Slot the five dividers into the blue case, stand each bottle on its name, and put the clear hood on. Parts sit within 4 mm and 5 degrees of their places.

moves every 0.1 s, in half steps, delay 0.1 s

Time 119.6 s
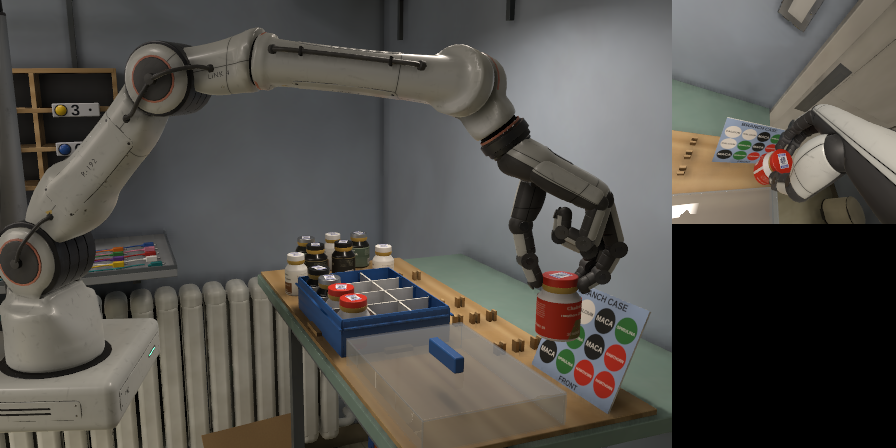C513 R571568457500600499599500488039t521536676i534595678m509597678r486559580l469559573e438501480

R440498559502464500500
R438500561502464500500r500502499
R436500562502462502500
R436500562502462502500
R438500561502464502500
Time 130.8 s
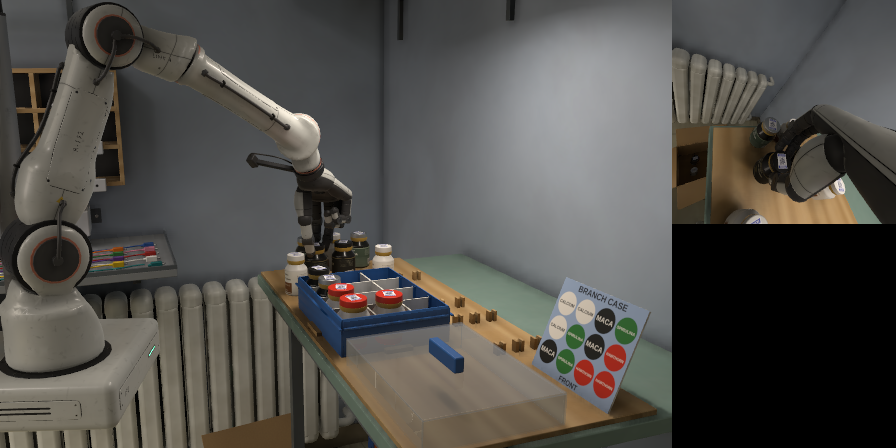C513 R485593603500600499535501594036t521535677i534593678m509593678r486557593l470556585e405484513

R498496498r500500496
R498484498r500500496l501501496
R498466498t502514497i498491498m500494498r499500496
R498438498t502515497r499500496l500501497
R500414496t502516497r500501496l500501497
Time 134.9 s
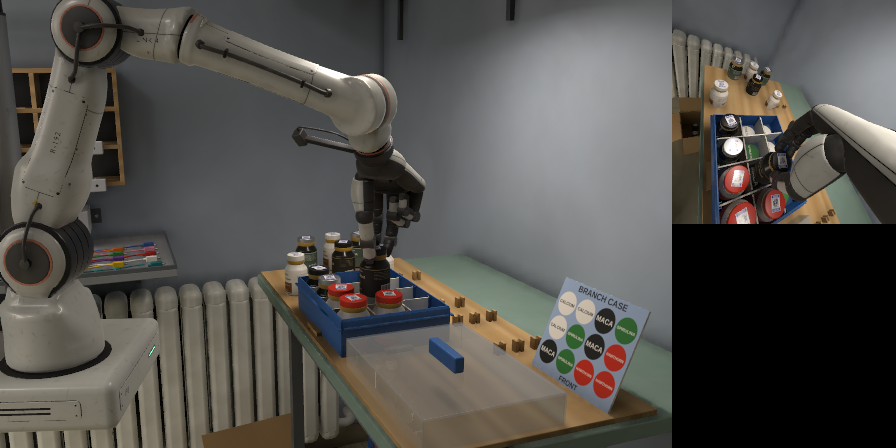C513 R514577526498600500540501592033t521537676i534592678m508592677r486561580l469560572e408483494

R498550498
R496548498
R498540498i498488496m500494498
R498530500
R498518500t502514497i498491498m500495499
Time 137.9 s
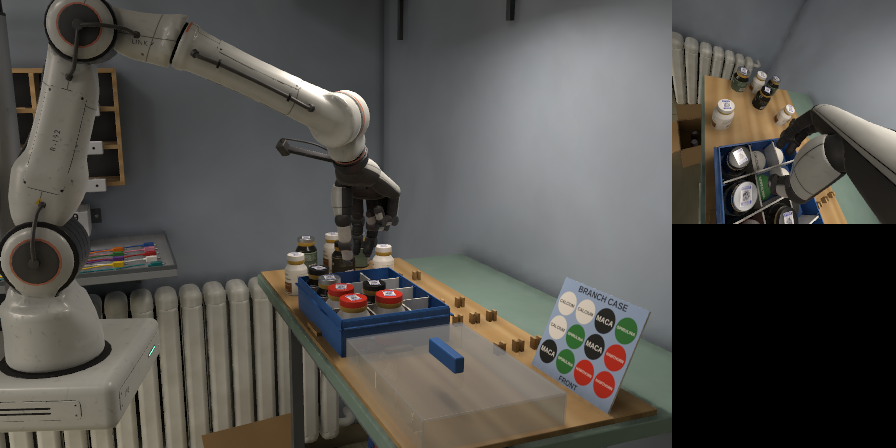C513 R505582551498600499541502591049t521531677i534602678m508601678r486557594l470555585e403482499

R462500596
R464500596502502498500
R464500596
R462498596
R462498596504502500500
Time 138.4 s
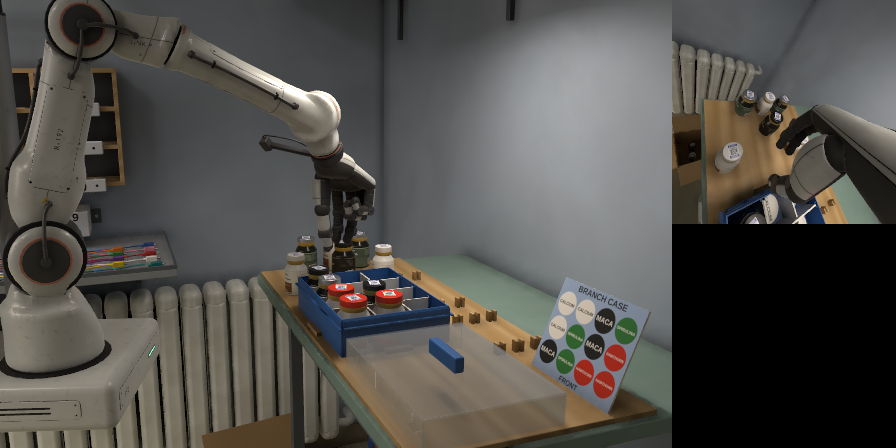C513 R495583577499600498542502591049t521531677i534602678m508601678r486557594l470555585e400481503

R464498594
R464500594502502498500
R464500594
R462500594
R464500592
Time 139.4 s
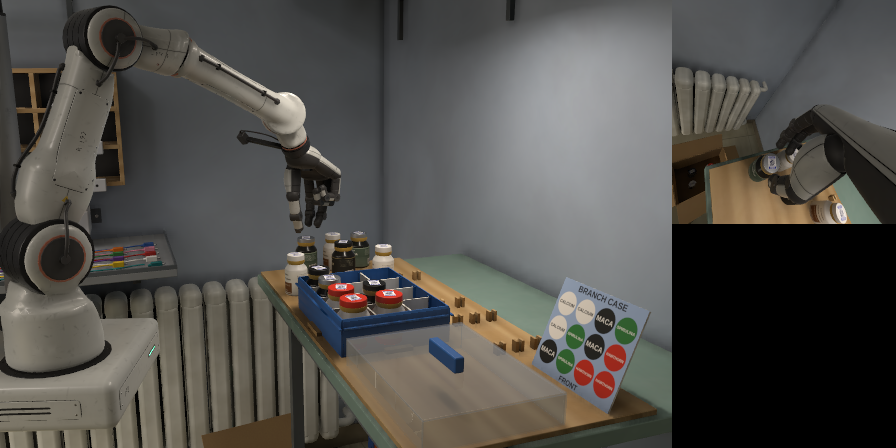C513 R479583621499600498545502589049t521531677i534602678m508601678r486557594l470555585e403485518

R498498502
hold
hold
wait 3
R500498496
hold
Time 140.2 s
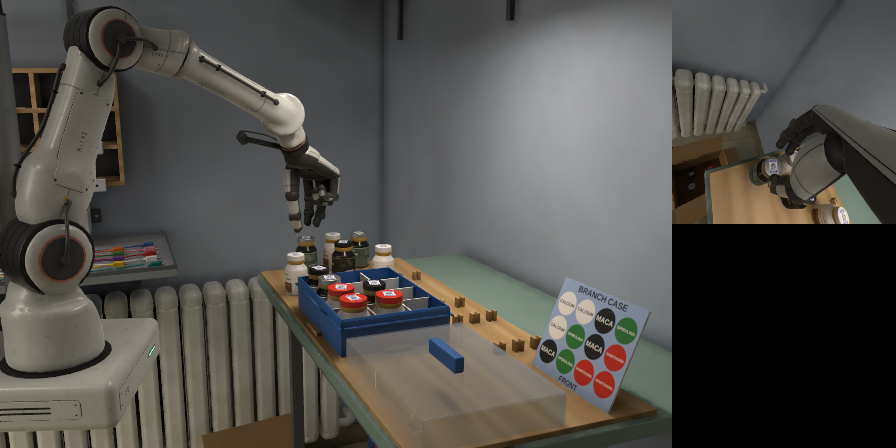C513 R479583622499600499545501589049t521531677i534602678m508601678r486557594l470555585e403485519

hold
hold
R500508496500496498500
R501518494500494498500
R501534494500494500500
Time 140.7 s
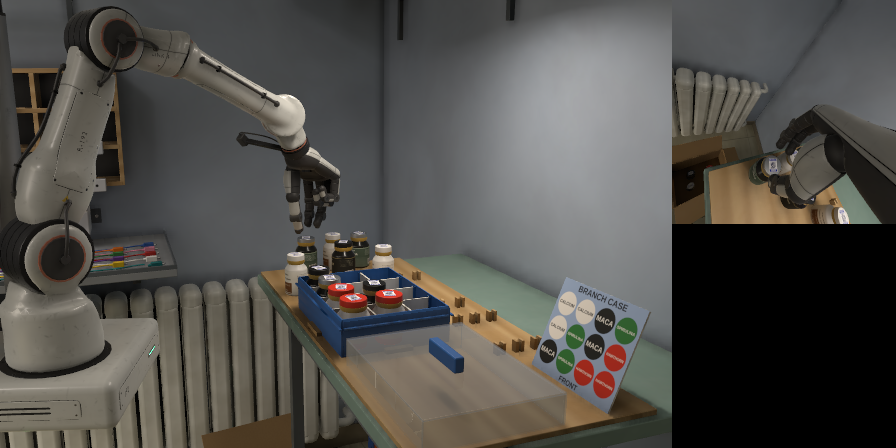C513 R479585622500600499543501590049t521531677i534602678m508601678r486557594l470555585e403485519

R500542496500494500500
R500538498
R498522498
R496510498
hold
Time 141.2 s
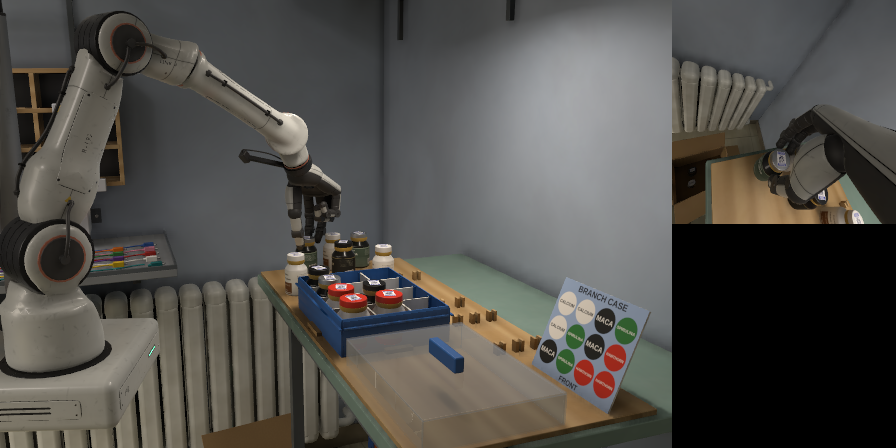C513 R479594621500600499540501592049t521531677i534602678m508601678r486557594l470555585e406486521

hold
Rt500503500i500496499m501498500
Rt500505500i500493499m501496500
Rt500505500m500496500
Rt500504500i500496500m500495500
Rt500504500i499496500m500495500
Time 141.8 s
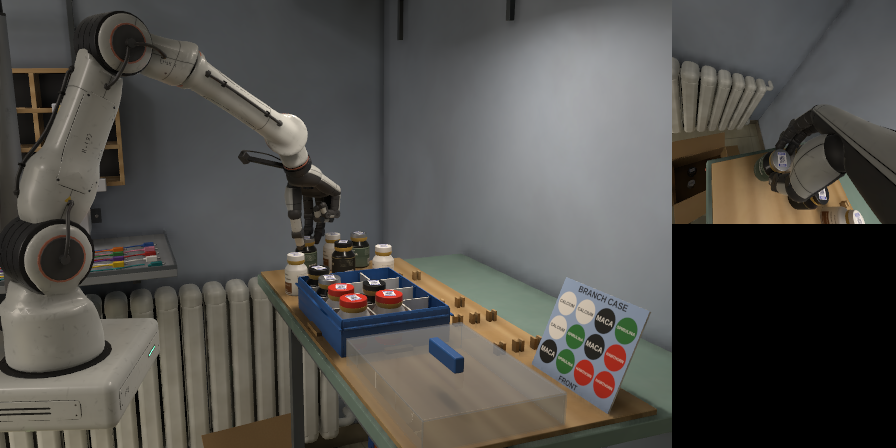C513 R479594621500600499540501592040t521536677i534596678m509597678r486557594l470555585e406486521

Rt501500500i499501500m500495500
Rt500499500m500495500
Rt501505499i500498500m500499500l500500499
Rt501513497i500494499m500497498r500501496l500501497
Rr500500496l501500496
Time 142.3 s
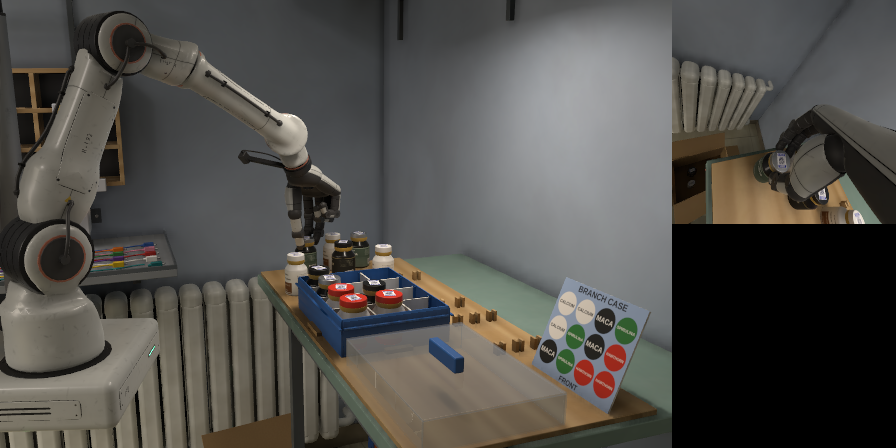C513 R479594621500600499540501592037t521536677i533595678m509592678r486557594l470555585e406486521

R500496498t500510498r500500496l501501496
R500486498t500510498m500496499r500500496l501501496
R498470498t501512497i499493498m500495498r500500496
R498444498r500501496l500501497
R498422498t501513497m499494498r500501496l500501497
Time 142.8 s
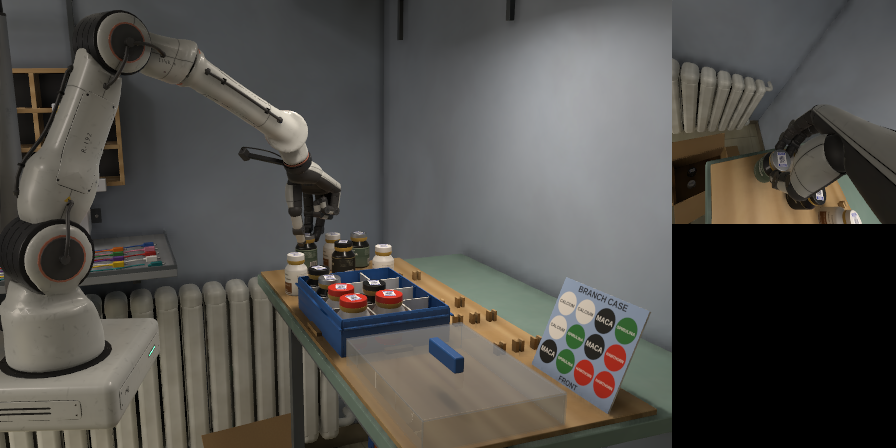C513 R479591621500600499540501592034t521539676i534594678m509593678r486557587l470557578e405486520

R501406494t502514497i499492498m499494498r499501496l500501497
R504404482t502515497m499493498r499501496l500501497
R516430452t502517496i498491498m500492498l500501497
R528462421500502502500t502518496r500502498
R534486404i498490498
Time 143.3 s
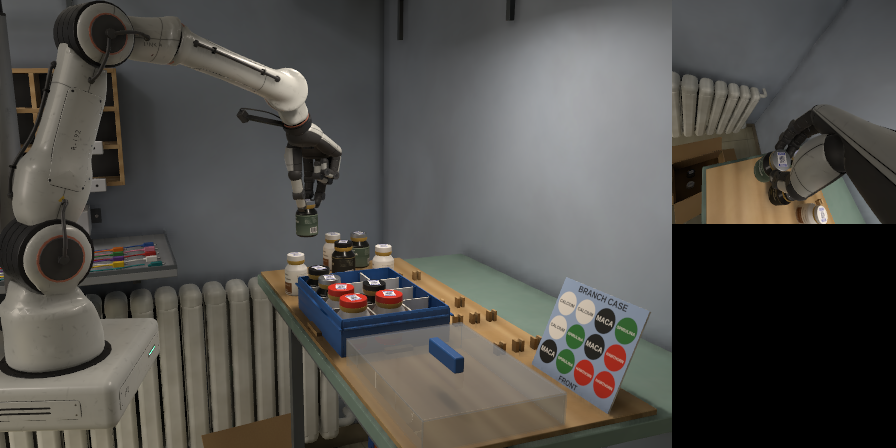C513 R481569617501600499540500592033t521539676i534594678m508592677r486559581l469559574e400483514

R535496400500502500500r500502499
R535500400
R535500400498502502500
R535500400498502502500
R535500400498502500500
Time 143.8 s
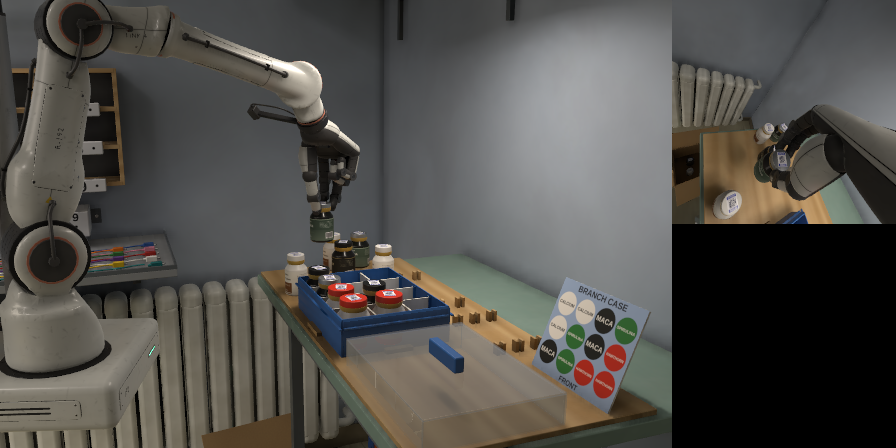C513 R491568591500600500542500591033t521539676i534594678m509592678r486561580l469559573e396481505

R535498398498502500500
R535498400
R533500399498502502500
R533500399
R532500403498502500500
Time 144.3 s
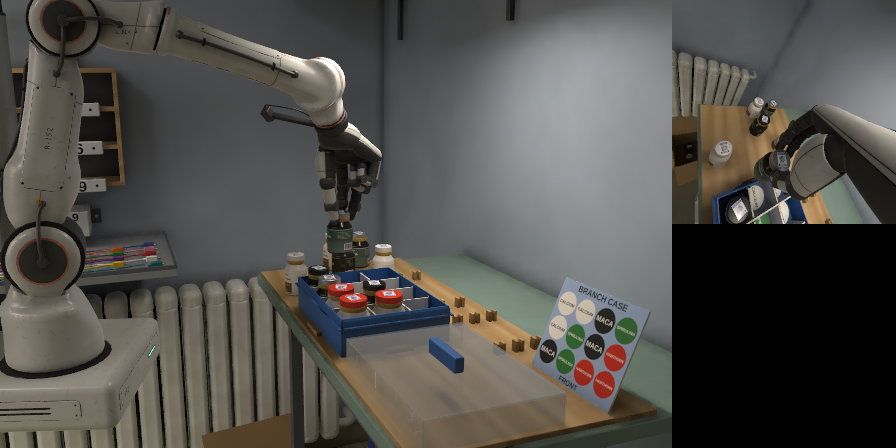C513 R500568565500600501543500590033t521539676i534594678m509592678r486561580l469559573e395480500

R531500413
R525500427
R520498440498502502500
R513498459
R507500477
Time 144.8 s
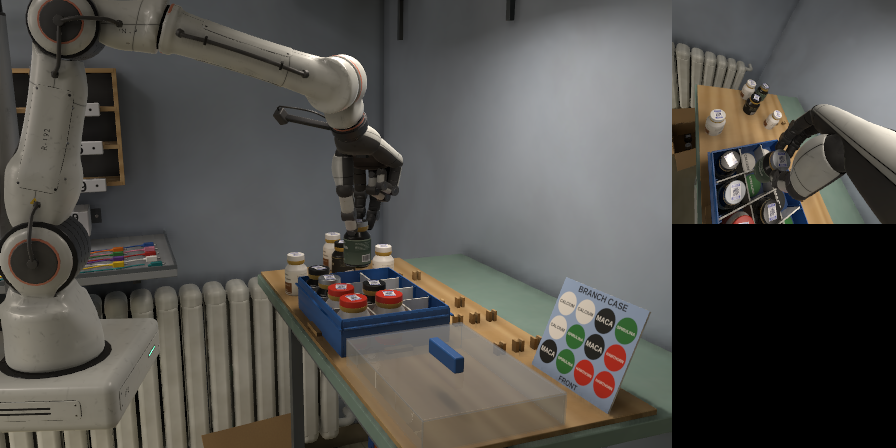C513 R508568543499600501545500590033t521539676i534594678m509592678r486561580l469559573e398481497

R501500490
R499498496
hold
R498498500498500498500
hold
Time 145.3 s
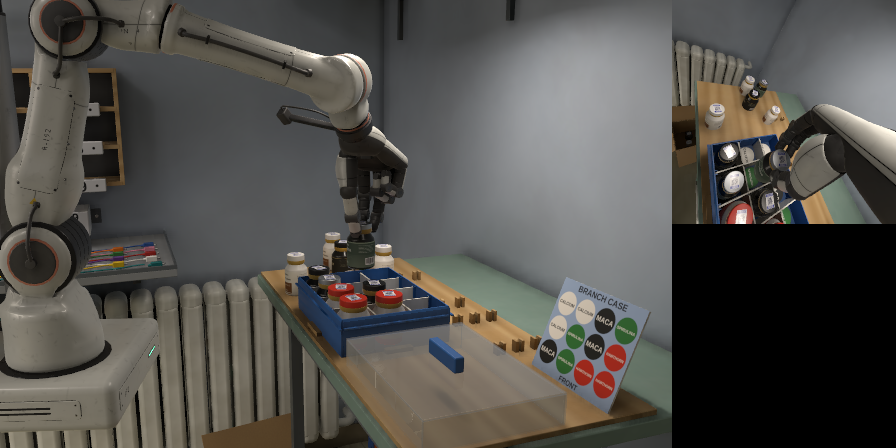C513 R509568540499600500545500589033t521539676i534594678m509592678r486561580l469559573e399481497

R498498498500500500500
hold
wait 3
R498498500
hold
hold
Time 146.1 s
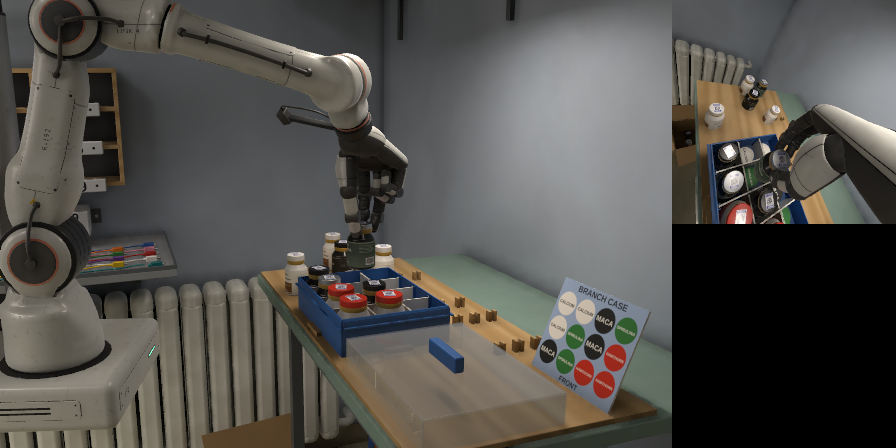C513 R509568540499600500545501589033t521539676i534594678m509592678r486561580l469559573e399481497

R496498500
hold
hold
R500508498502500500500
R500520496504500500500
R500536496504500500500
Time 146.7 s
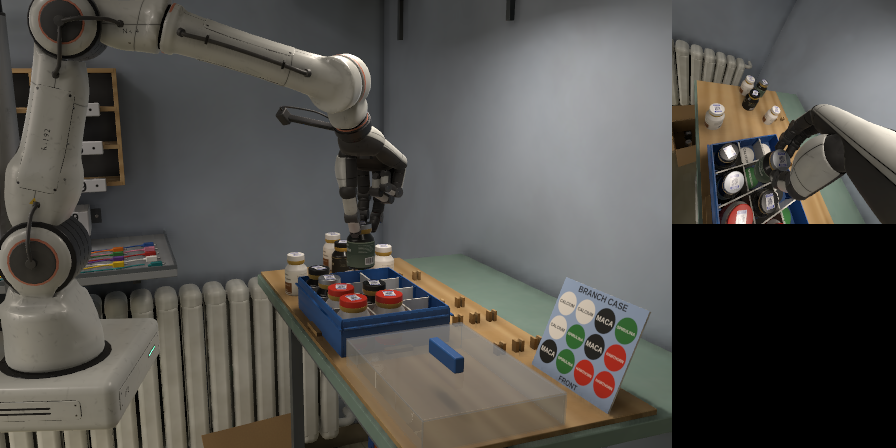C513 R509568540499600500545500589033t521539676i534594678m509592678r486561580l469559573e399481497

R500544498
R498542500
R498538500
R498542498
R498550498
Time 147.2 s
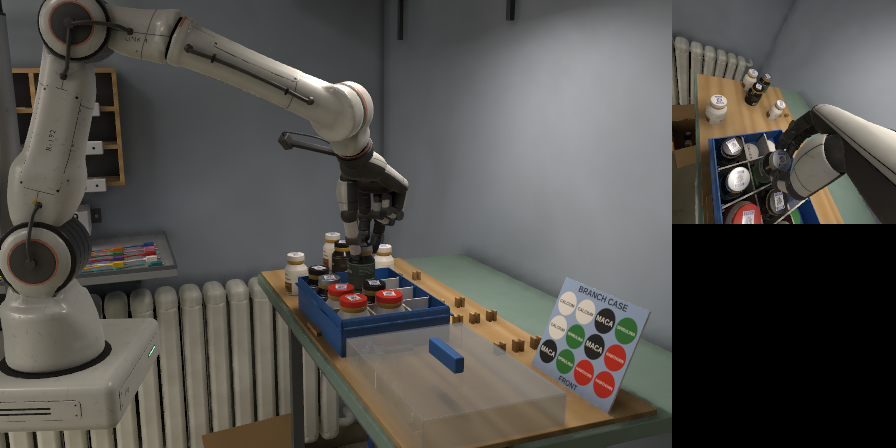C513 R509579540499600502545499589033t521539676i534594678m509592678r486561580l469559573e402481497

R498550498
R498542498
R496528500
R496518498t501513497i499492498m500494498
R498508498t500504499i500497499m500498499
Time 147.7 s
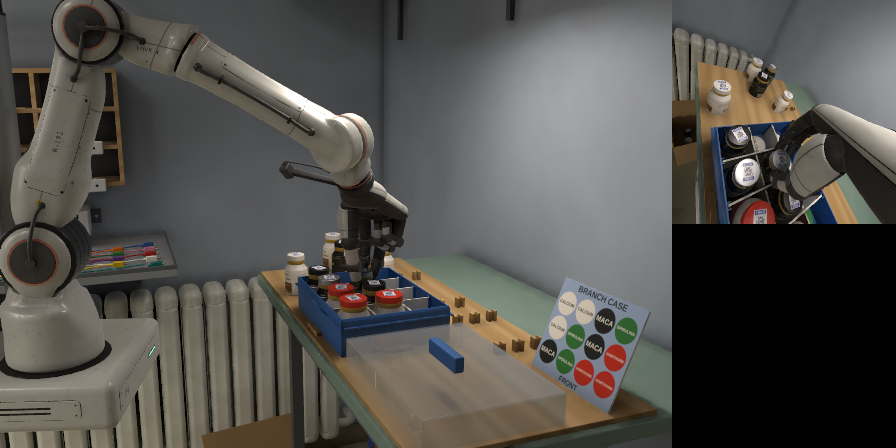C513 R509591540499600502545499589033t521539676i534594678m509592678r486561580l469559573e407483497

Rt500499500i500501500m500501500
Rt500499500i500502500
Rt500499500i500502500m500502500
Rt500498500i500502500m500503500
R498498500t500495500i500504500m500507500r500499502l500499502
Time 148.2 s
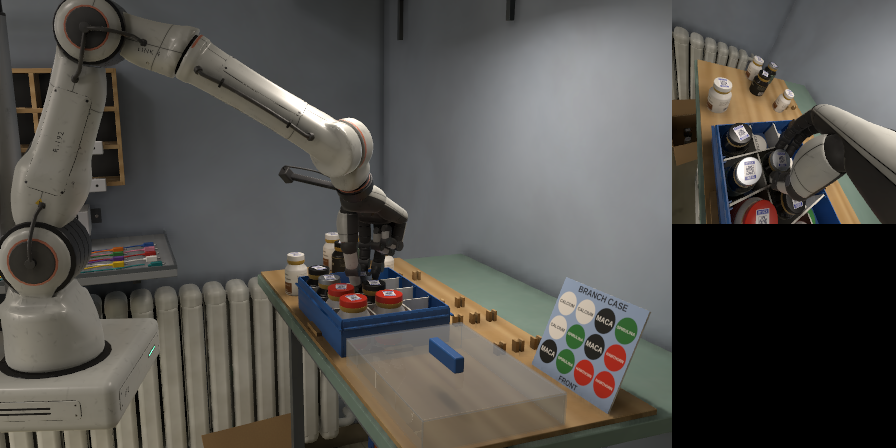C513 R509593540499600502545499589037t521537677i534597678m509594678r486561580l469559573e407483497

Rm500505500r500498506l501498505
Rt500498500r500498505l500498504
Rr500498509l501498507
hold
Rr500499506l501499505
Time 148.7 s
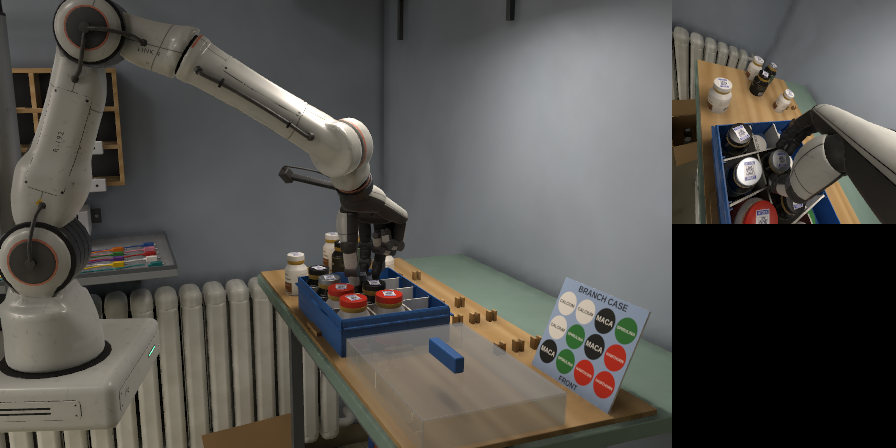C513 R509593540499600502545499589046t521533676i534600678m509600678r486557589l469556580e407483497

hold
Rr500500502l500500503
hold
R498496498
R498486498
R496470501t501500500i500499500l501500500
R486452514t501504500i499498500m500498500r500500499l501500499
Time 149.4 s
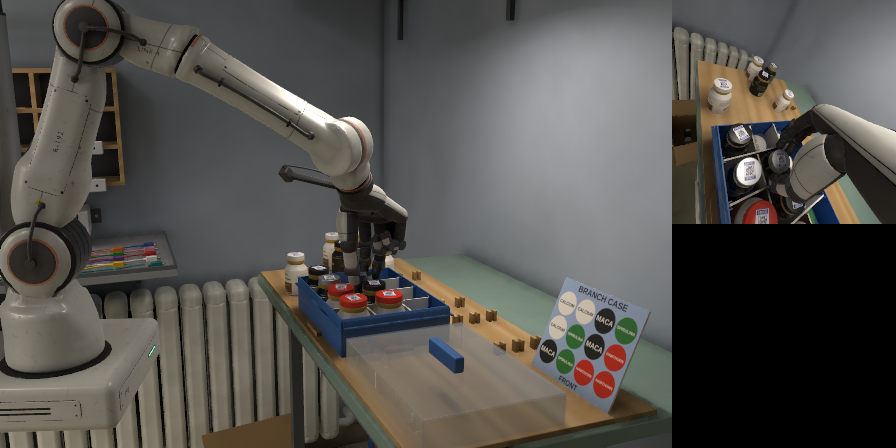C513 R509592540499600502545499589046t521533676i534600678m509600678r486557593l469556585e407483497

R470444531t500501500i500498500m500499500r500500501l501500500
R451462554t500504500i500498500m500498500r499500500l500500499
R434486574t500499500i501500500m501500500r500500501l500500501
R425498583498500500500i500501500m500501500
R425498583i500501500m500501500
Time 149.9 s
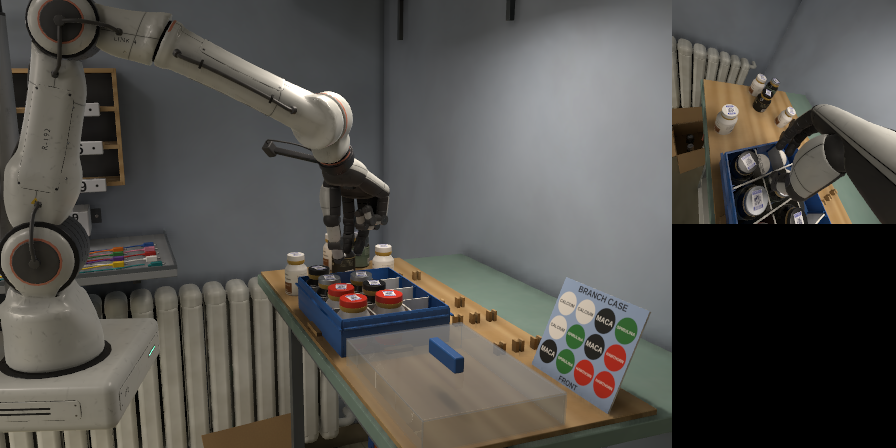C513 R499582552499600501545499589040t521536676i534598678m509598678r486557594l470556584e396480498

R427498584
R430500580
R437498571l500500499
R446498558500500500500
R463498540
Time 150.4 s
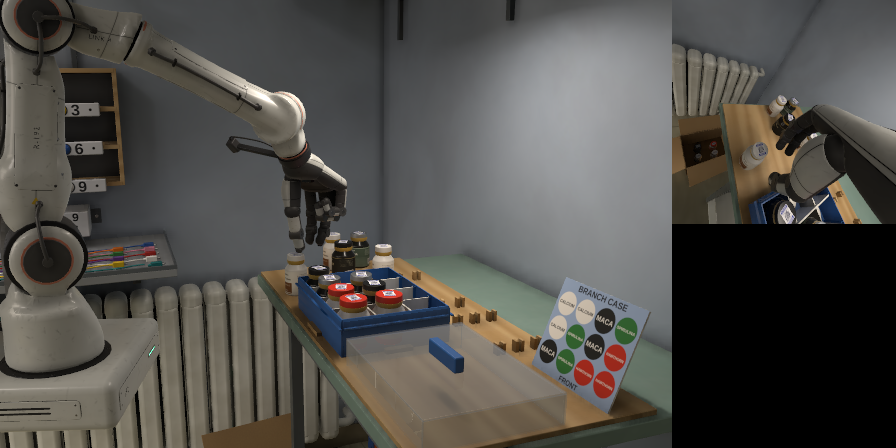C513 R481582573500600500545500589043t521534676i534599678m509599678r486557594l470555585e385479497

R479498522
R491498509
hold
hold
hold
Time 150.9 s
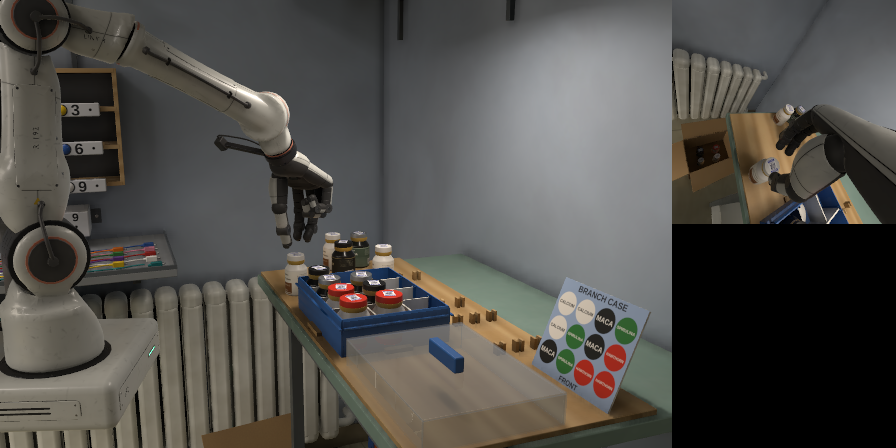C513 R475582580500600499545501589043t521534676i534599678m509599678r486557594l470555584e384479497

hold
R500510498
R500522498
R498536498
R499542496
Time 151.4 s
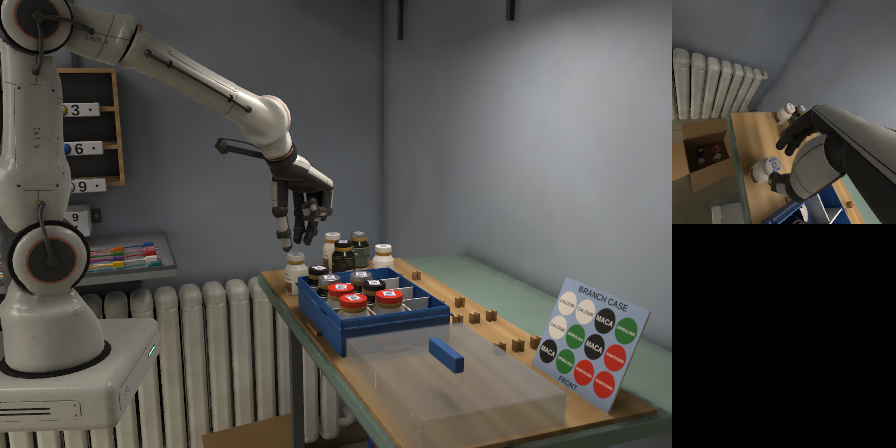C513 R475585580500600499545501589043t521534676i534599678m509599678r486557594l470555584e385479497

R498538498
R500524498
R498510498
hold
hold
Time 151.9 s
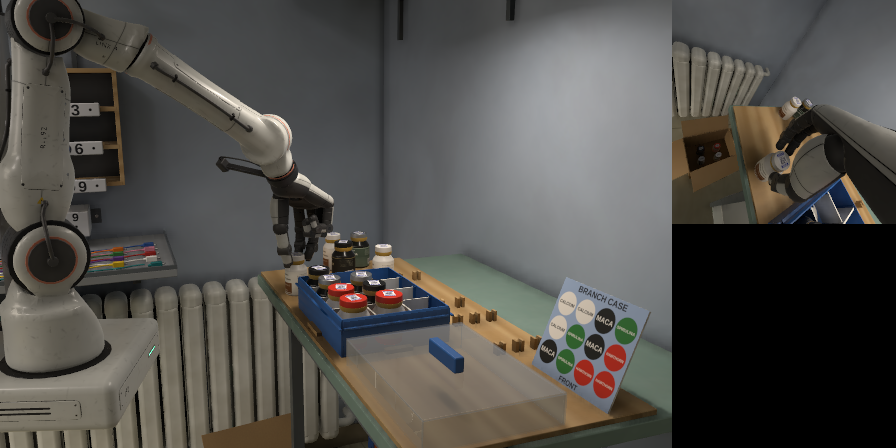C513 R475593580500600499545501589043t521534676i534599678m509599678r486557594l470555584e388479499

Rt500502500i500497500m500497500
R500498498t500504500i500495500m500495500
Rt500504500i500495500m500495500
Rt500504500i500494500m500495500
Rt500504500i500495500m500495500
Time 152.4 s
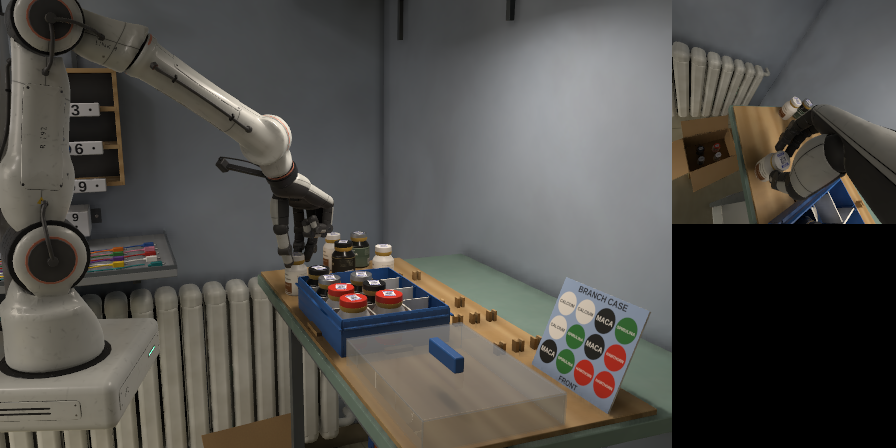C513 R475593580500600500545500589034t522538676i534594678m509594678r486557594l470555584e388479499

Ri500494500m500495500
Rt500501500i500498500m500499500
Rt500507498i499496498m500497498r500500498l501500499
Rt501515496i498493497m500495497r500500496l501501496
Rt502520495i498491497m500492497r500500496
R498496498t502518495r500500496l501501496
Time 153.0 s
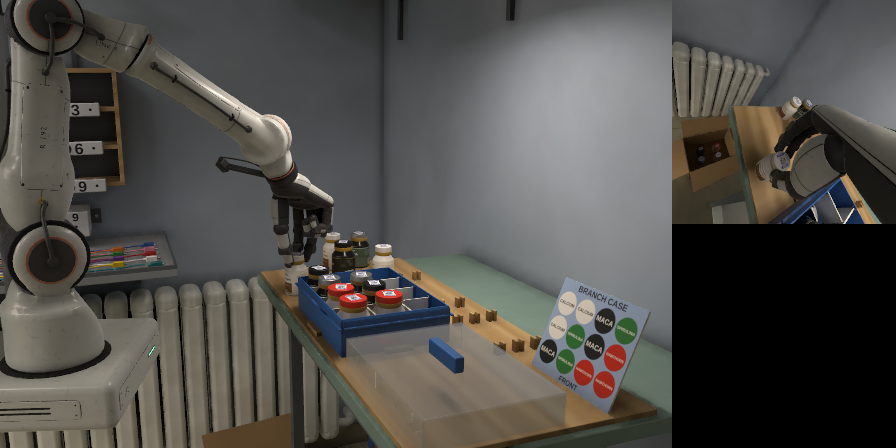C513 R475593580500600500545500589029t521540676i534590678m509590677r486557592l470556583e388479499

R498486498t502518495r500500496l501501497
R500472498i499490497r500500496l501501497
R500450498m499492497r499501496l500501497
R500428498r499501496l500500497
R500410498r499501496l500501497
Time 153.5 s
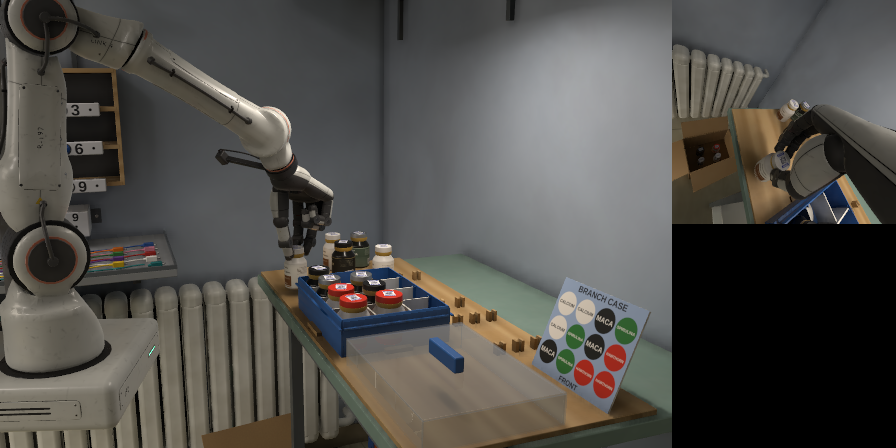C513 R475587580500600500545500589028t521541676i534590678m509590678r486557586l470558577e386479498

R505408493500498502500
R530424473r500501497l500501497
R554450452
R570480440r500502498
R575496435
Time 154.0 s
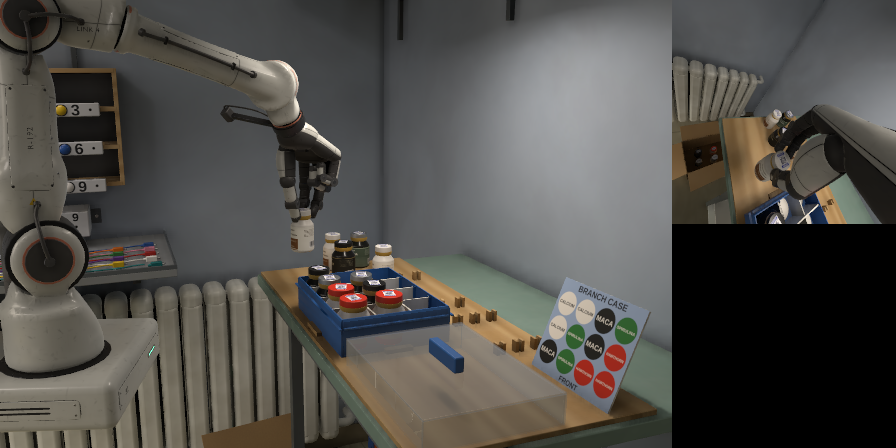C513 R481567575500600500545500590028t521541676i534590678m508590678r486558581l469559573e382479496

R572502437
R566502444r499502499
R552500452
R541500461
R525500475
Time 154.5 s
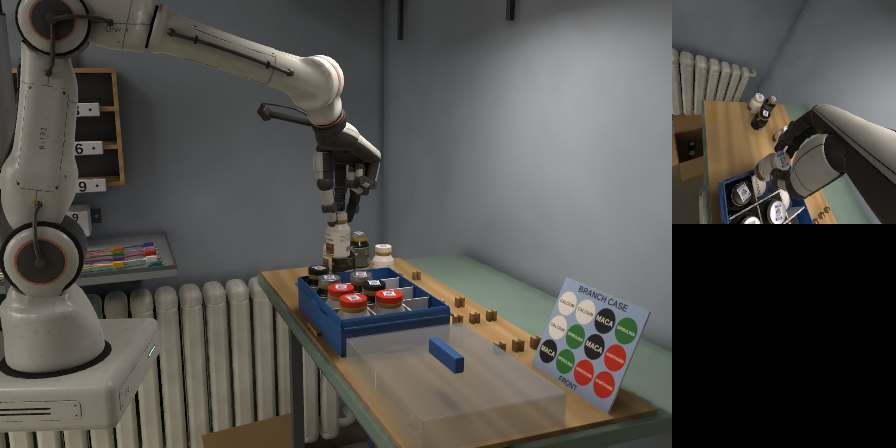C513 R499567560499600500544500590028t521541676i534590678m508590678r485561579l469559572e393480499

R516500486
R505498493
hold
hold
hold
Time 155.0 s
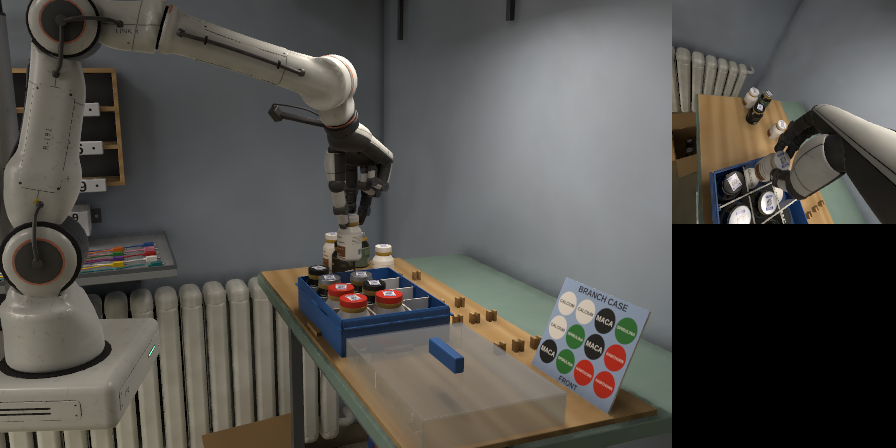C513 R504567556499600500544501590028t521541676i534590678m508590678r485561579l469559572e396480499

hold
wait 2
R498508498
R500520498500500498500
R500536500
R498544500
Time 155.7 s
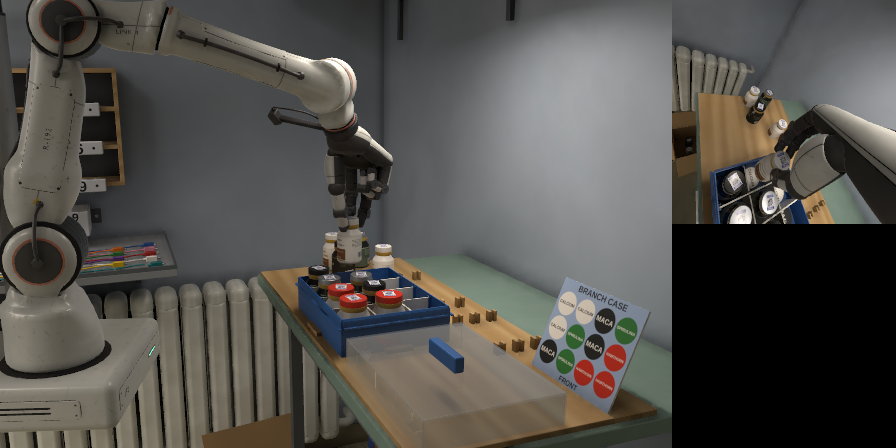C513 R504569556500600500544500590028t521541676i534590678m508590678r485561579l469559572e397480499

R498542498
R498536498
R498540498
R498550498
R498550498
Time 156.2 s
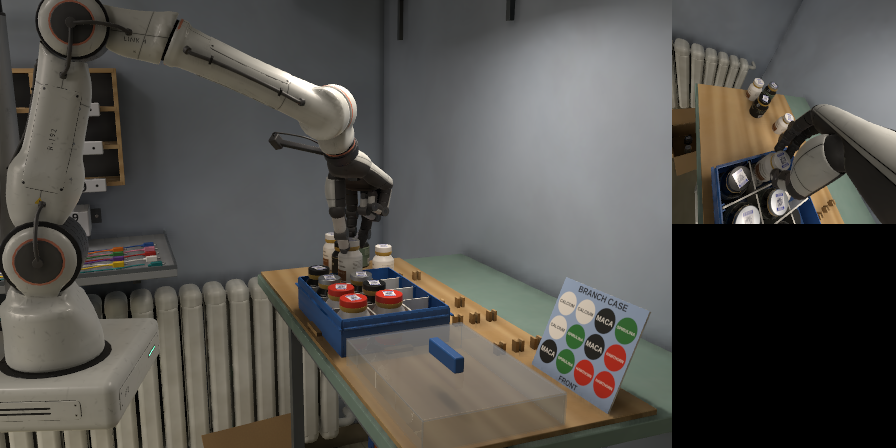C513 R504581556500600500544500590028t521541676i534590678m508590678r485561579l469559572e400481500

R498542498
R498530498
R498518498t501513497i498492498m500494498
R498506500t500504499i499497499m500498499
Rt500499500i500501500m500501500
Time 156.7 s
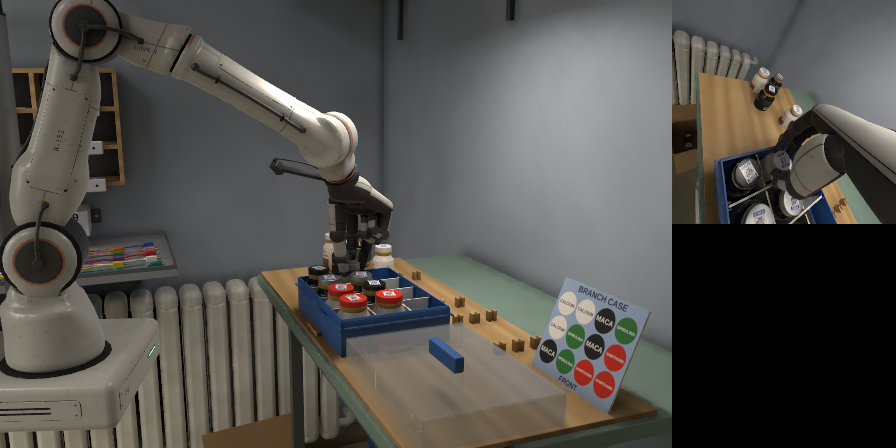C513 R504592556500600500544500590028t521541676i534591678m509590678r485561579l469559572e404482501

Rt500499500
R498498498t500499500i500502500m500502500
Rt500498500i500502500m500503500
Rt500496500i500504500m500504500
Rt500497500i500504500m500504500r500500501l500500501
Rm500503500r500499502l500499502
Rr501497509l500497508
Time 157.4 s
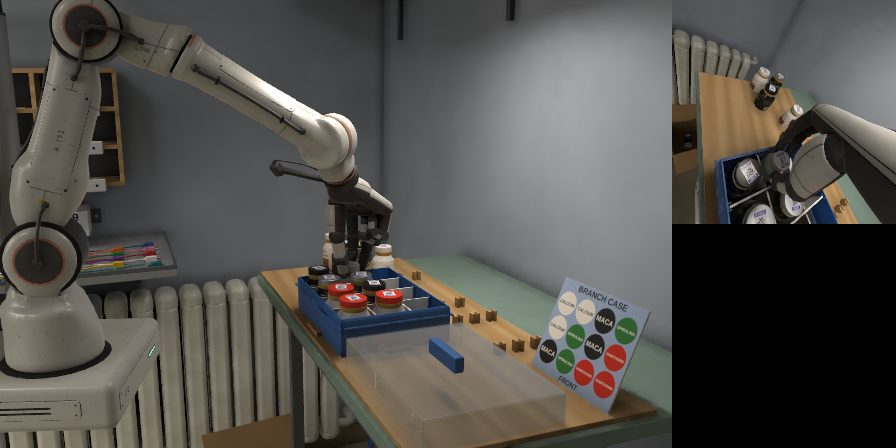C513 R504592556500600500544500590039t521536676i534596678m509596678r485561580l469559572e404482501

Rr501498506l500498505
Rr500499504l502497505
Rr500498505l502498504
hold
Rr500499504
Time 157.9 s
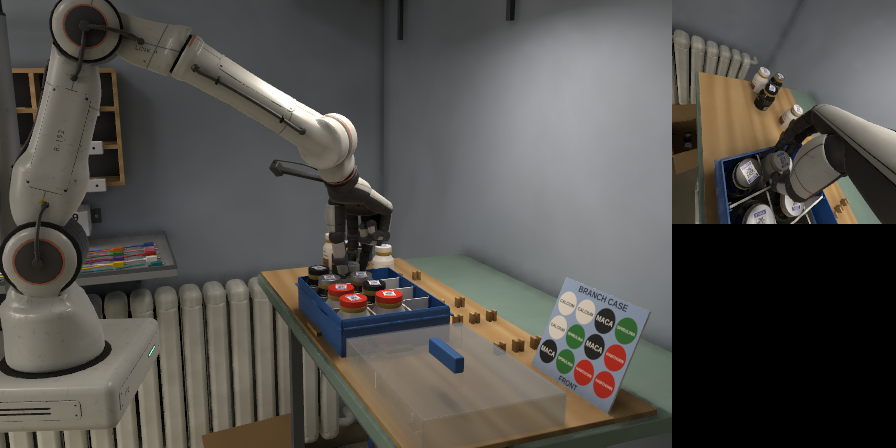C513 R504592556500600500544500590040t521535676i534597678m509597678r486557588l470555580e404482501

R498496498r500500503l500501502
R498484498
R498468502t500497500i500503500m500503500r500501502l500501502
R499452520t500496500i500504500m500504500
R503448543
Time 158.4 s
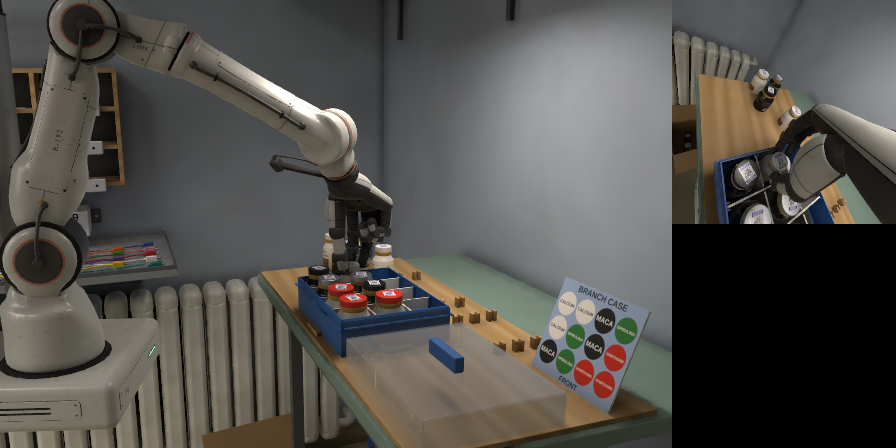C513 R504589556500600500544500590042t521535676i534598678m509598678r486557594l470555584e402482500

R507464573
R510488600
R510502610
R510502612
R508500610
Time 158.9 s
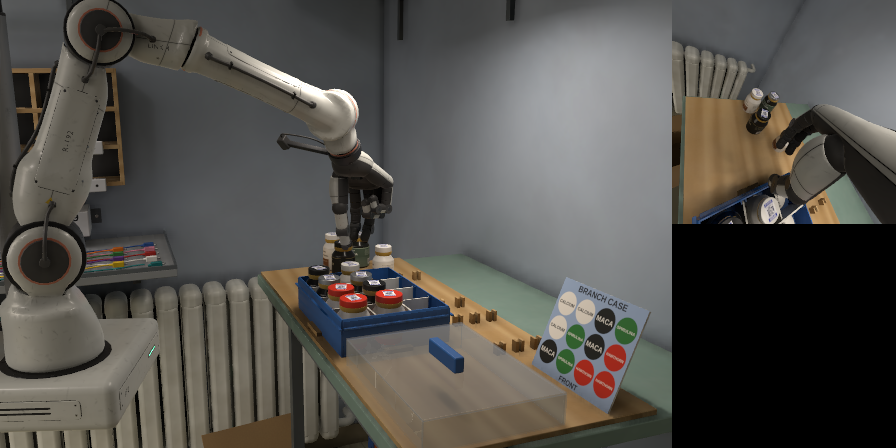C513 R506582577499600499544501590048t521531676i534601678m509601678r486557594l470555585e407483506

R508500610
R508500610
R509502608
R509500608
R509500606
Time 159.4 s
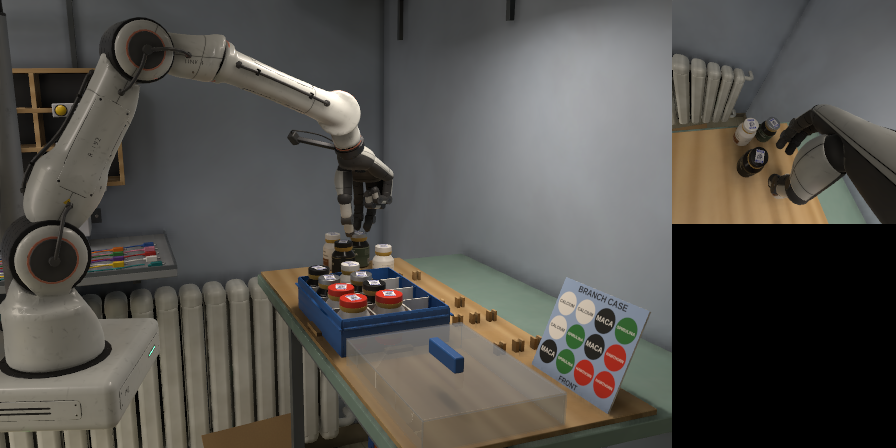C513 R509583607499600498544502590048t521531676i534601678m509601678r486557594l470556585e417490519

R508500596504502499500
R506500579
R503500555
R500500530502500498500
R500498512
